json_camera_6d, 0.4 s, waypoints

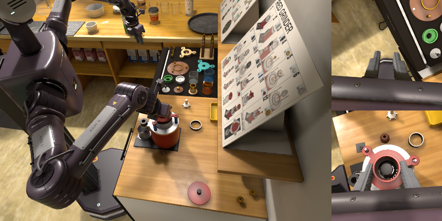R -14 6 856, 26 16 95, 93 24 -29, 48. L -157 -419 1244, 19 54 82, 73 48 -49, 23. Base. Camera 856, -7 -65 -76
{"right": {"position": [-0.014, 0.006, 0.856], "rotation": [0.278, -0.956, 0.090, 0.926, 0.242, -0.291], "gripper": 0.048}, "left": {"position": [-0.157, -0.419, 1.244], "rotation": [0.660, -0.689, 0.300, 0.726, 0.482, -0.491], "gripper": 0.023}, "base": [0.000, 0.000, 0.000]}

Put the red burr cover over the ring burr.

{"right": {"position": [-0.014, 0.006, 0.856], "rotation": [0.277, -0.956, 0.091, 0.926, 0.241, -0.291], "gripper": 0.063}, "left": {"position": [-0.157, -0.419, 1.244], "rotation": [0.660, -0.689, 0.300, 0.726, 0.481, -0.491], "gripper": 0.023}, "base": [0.000, 0.000, 0.000]}
